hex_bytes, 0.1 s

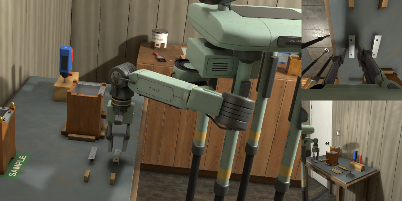R -35 738 1330, 0 100 0, -100 0 4, 33. Base. Camera 816, 4 39 92, 99 -10 0

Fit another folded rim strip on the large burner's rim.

80080081A800800800B88800800800
